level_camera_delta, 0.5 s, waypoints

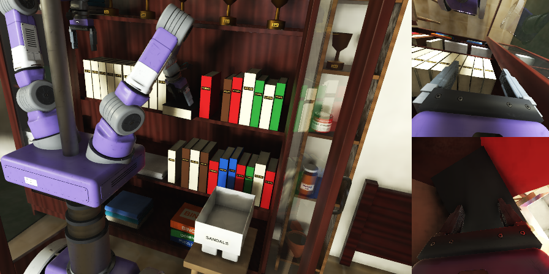R -78 374 1285, 33 87 36, 74 0 -68, 76. L -547 176 1365, 0 100 0, -94 0 33, 94. Camera 1387, 3 40 92, 100 -6 0

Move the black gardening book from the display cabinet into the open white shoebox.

R508489515501502499501 L500500500
